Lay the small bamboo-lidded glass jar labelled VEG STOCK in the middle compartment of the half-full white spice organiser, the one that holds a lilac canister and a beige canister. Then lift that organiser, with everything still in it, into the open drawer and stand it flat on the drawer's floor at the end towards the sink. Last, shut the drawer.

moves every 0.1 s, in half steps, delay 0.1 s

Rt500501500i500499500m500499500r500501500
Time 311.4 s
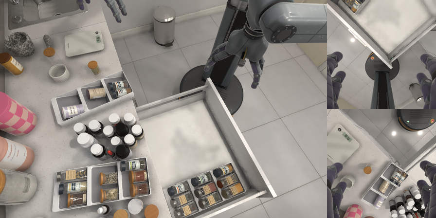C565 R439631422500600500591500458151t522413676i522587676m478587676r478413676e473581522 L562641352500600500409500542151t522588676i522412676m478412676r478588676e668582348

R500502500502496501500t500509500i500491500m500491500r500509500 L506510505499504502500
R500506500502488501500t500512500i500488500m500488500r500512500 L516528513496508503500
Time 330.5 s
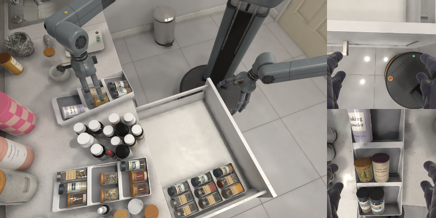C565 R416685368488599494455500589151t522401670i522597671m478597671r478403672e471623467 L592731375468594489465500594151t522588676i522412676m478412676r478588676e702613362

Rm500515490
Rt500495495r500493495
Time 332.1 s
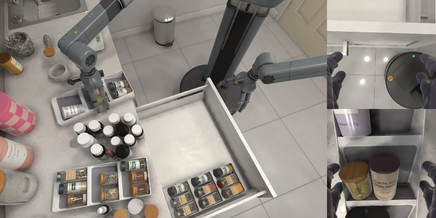C565 R417707366488599494455500589151t522410675i522588675m478588675r478411675e474629463 L592731375468594489465500594151t522588676i522412676m478412676r478588676e702613362

Rt500507501i500493501m500488501r500508501
Rt500505500i500499501m500500501r500500501
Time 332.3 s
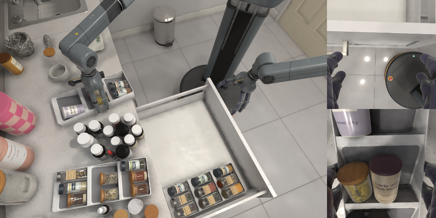C565 R417708366488599494455500589148t522416676i522583675m478583675r478416675e475629463 L592731375468594489465500594151t522588676i522412676m478412676r478588676e702613362

Rt500499500i500493502m500494502r500508502
Rt500506503i500478505m500479505r500524505
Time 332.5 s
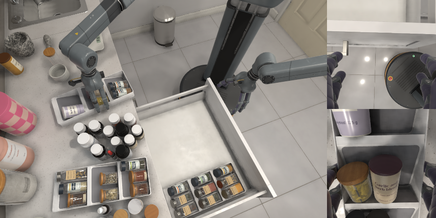C565 R417708366488599494455500589147t522417676i522583675m478584675r478415675e475629463 L592731375468594489465500594151t522588676i522412676m478412676r478588676e702613362

Rt500516505i500464505m500463505r500538505
Rt500521505i500460504m500460504r500541505
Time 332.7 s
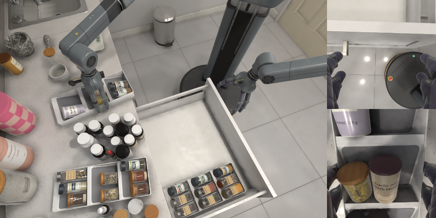C565 R417708366488599494455500589146t522416676i522581676m478581676r478418675e475629463 L592731375468594489465500594151t522588676i522412676m478412676r478588676e702613362

R501492498
R501474498m500462504
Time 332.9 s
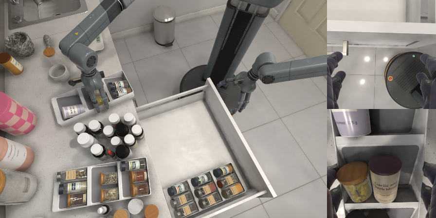C565 R417708366487599494455500589144t522417676i522580676m478580676r478418675e475629463 L592731375468594489465500594151t522588676i522412676m478412676r478588676e702613362

R501458498
R501448498i500462504
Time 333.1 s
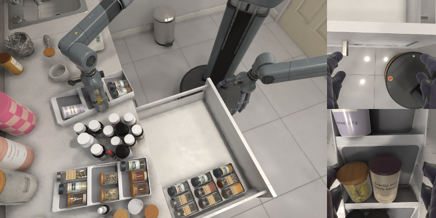C565 R417706366487599494455499589144t522417677i522580676m478580676r478418675e474629463 L592731375468594489465500594151t522588676i522412676m478412676r478588676e702613362

R502454501
hold
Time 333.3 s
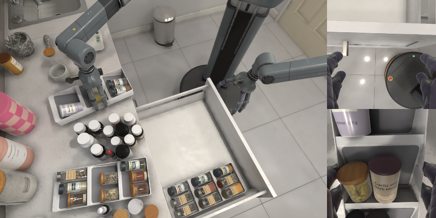C565 R417701366487599494455499589144t522417677i522580676m478580676r478418675e474628464 L592731375468594489465500594151t522588676i522412676m478412676r478588676e702613362

R502490501
hold
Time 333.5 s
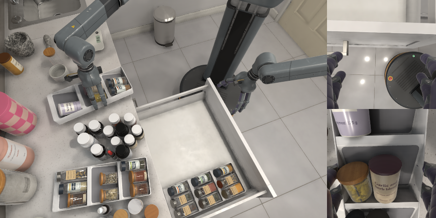C565 R417699366487599494455499589144t522417677i522580676m478580676r478418675e473627464 L592731375468594489465500594151t522588676i522412676m478412676r478588676e702613362

hold
hold
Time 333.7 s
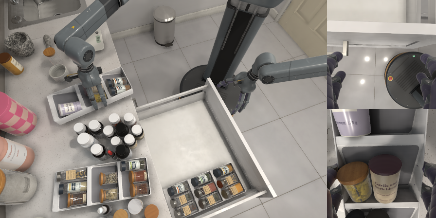C565 R417700366487599494455499589144t522417677i522580676m478580676r478418675e473627465 L592731375468594489465500594151t522588676i522412676m478412676r478588676e702613362

hold
R504490502498500499500
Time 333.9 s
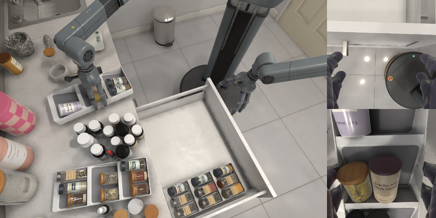C565 R417700366487599494455499589144t522417677i522580676m478580676r478418675e473627464 L592731375468594489465500594151t522588676i522412676m478412676r478588676e702613362

R504490502
hold
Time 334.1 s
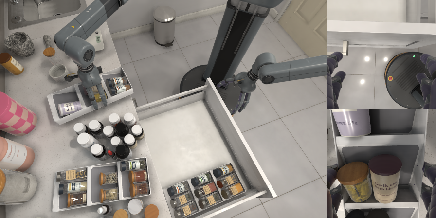C565 R417699366487599494455500589144t522417677i522580676m478580676r478418675e473627465 L592731375468594489465500594151t522588676i522412676m478412676r478588676e702613362

hold
R521494511e499510515
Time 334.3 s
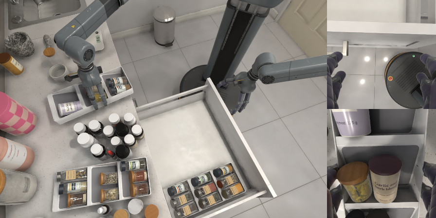C565 R417699366487599494455500589144t522417677i522580676m478580676r478418675e473627465 L592731375468594489465500594151t522588676i522412676m478412676r478588676e702613362

R544492520
R568492530498502499500
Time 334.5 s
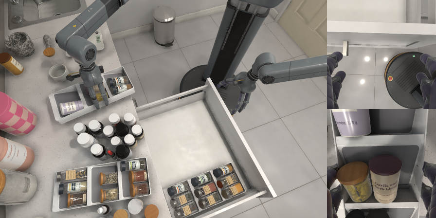C565 R420699367487599494455500589144t522417677i522580676m478580676r478418675e473628467 L592731375468594489465500594151t522588676i522412676m478412676r478588676e702613362

R584492538
R597494542499502497500
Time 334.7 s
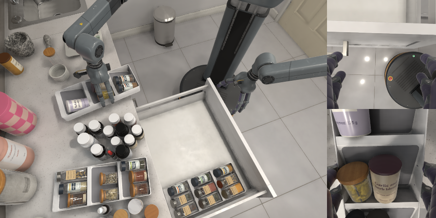C565 R428699371487599493456500590144t522417677i522580676m478580676r478418675e472629473 L592731375468594489465499594151t522588676i522412676m478412676r478588676e702613362

R601492544
R601494544502502496500
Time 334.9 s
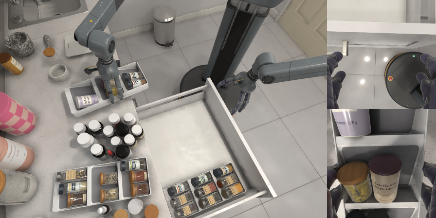C565 R438699375487599493456500590144t522417677i522580676m478580676r478418675e471629481 L592731375468594489465500594151t522588676i522412676m478412676r478588676e702613362

R601494544502502496500
R601494544
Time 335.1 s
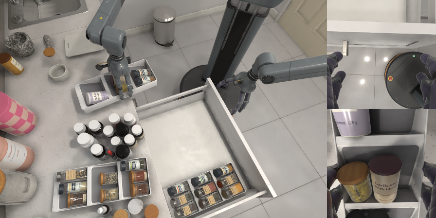C565 R449699380487599494457500590144t522417677i522580676m478580676r478418675e471627488 L592731375468594489465500594151t522588676i522412676m478412676r478588676e702613362

R601494544501502498500
R601496544
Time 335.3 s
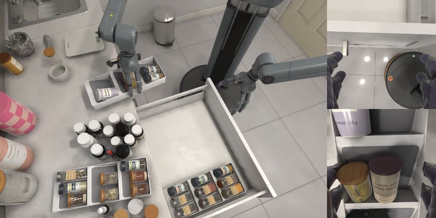C565 R460699385486599494458500591144t522417677i522580676m478580676r478418676e470625494 L592731375468594489465499594151t522588676i522412676m478412676r478588676e702613362

R601496544500502496500
R601494544500502496500
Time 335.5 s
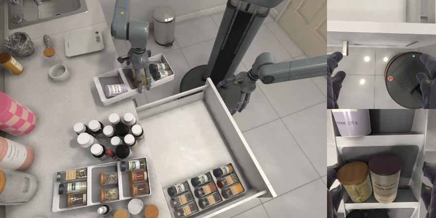C565 R471699389486599494458500591144t522417677i522580676m478580676r478418676e470623498 L592731375468594489465500594151t522588676i522412676m478412676r478588676e702613362

R600494541501502498500
R602494533501502498500
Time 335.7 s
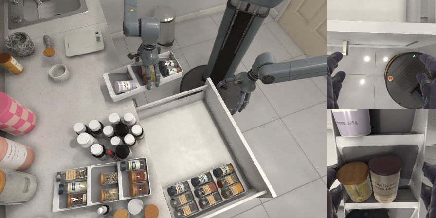C565 R482699394487599494459500591144t522417677i522580676m478580676r478418676e470621501 L592731375468594489465500594151t522588676i522412676m478412676r478588676e702613362

R606494522
R602496497501502498500
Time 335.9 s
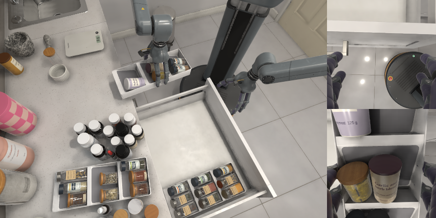C565 R493699397487599494460500592144t522417677i522580676m478580676r478418676e470621502 L592731375468594489465500594151t522588676i522412676m478412676r478588676e702613362

R595496472501504498500
R581494445
